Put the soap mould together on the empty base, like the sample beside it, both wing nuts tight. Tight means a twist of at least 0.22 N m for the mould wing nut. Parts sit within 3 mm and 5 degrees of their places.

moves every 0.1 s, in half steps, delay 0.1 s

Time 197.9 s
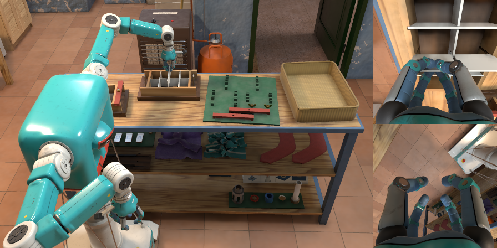C541 R435754431500600500508500600034t500476623i524500623m500524623r476500623e377716390 L463779694499600500566500425002t500507623i508500622m500492623r492500623e394705681

L500510500
L500524500
L500536502
L500538502
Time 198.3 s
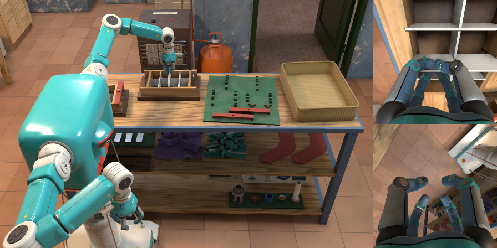C541 R435754431500600500508500600034t500476623i524500623m500524623r476500623e377716390 L463784694499600500566500425002t500507623i508500622m500492623r492500623e395706681

L500534500
L500524500
L498514500
hold
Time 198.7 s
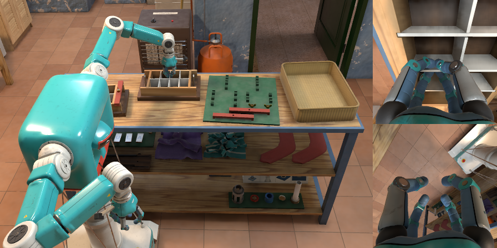C541 R435754431500600500508500600034t500476623i524500623m500524623r476500623e377716390 L463790694499600500566501425002t500507623i508500622m500492623r492500623e397708682

hold
Lt500486492i481500487m499520488r519500488
Lt500501500i499500500m500501500r501500500
Lt500501500i501500500m500499500r499500500
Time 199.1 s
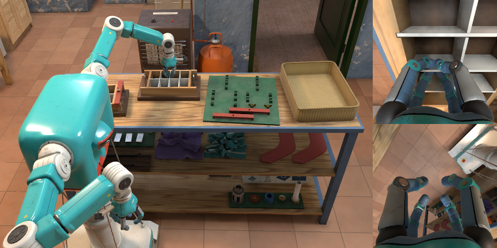C541 R435754431500600500508500600034t500476623i524500623m500524623r476500623e377716390 L463790694500600500566500425004t500508624i508500623m500491624r491500623e397708682

Lt500502500i503500500m500498500r498500500
Lt500503499i503500499m500497499r497500499
Lt500508499i508500499m500492499r492500499
Lt500513499i513500500m500488499r487500499
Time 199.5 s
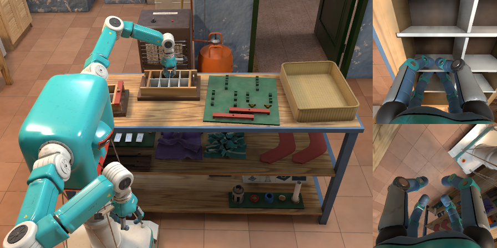C541 R435754431500600500508500600034t500476623i524500623m500524623r476500623e377716390 L463790694499600500566500425012t500512623i512500622m500487623r487500623e397709682

Li511500501r490500500
L500496500t500505500i505500501m500495500r495500501
Lr500500501
L500486500t500499501
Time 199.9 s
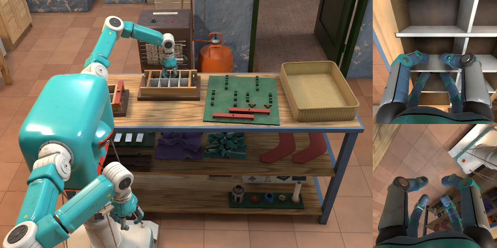C541 R435754431500600500508500600034t500476623i524500623m500524623r476500623e377716390 L463790694499600500566500425030t500522623i521500623m500479623r478500623e397709682

L500470500r501500500
L500446498t500499500
L504422493502498500500
L516420477502488500500
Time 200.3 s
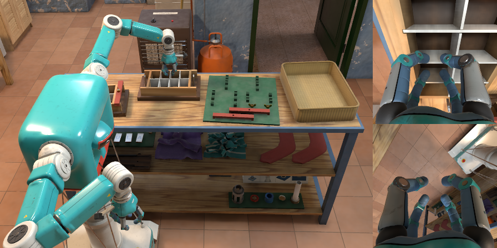C541 R435754431500600500508500600034t500476623i524500623m500524623r476500623e377716390 L463782693499600500567501425029t500521623i521500623m500479623r479500623e395706681

L532440454500474500500
L547464433500464500500
L558484422500456500500
L564496415500452498500
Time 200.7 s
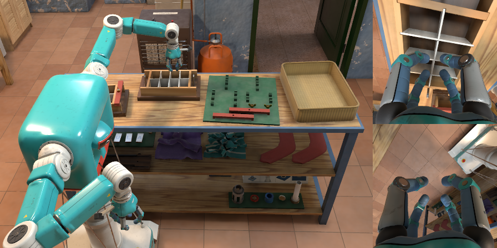C541 R435754431500600500508500600034t500476623i524500623m500524623r476500623e377716390 L471771682499600501581501441028t500521623i521500623m500479623r479500623e398706681

L565500413500452498500
L563500412500452498500e570528482
L563498412500450498500e572524476
L563498412500450500500e575524469
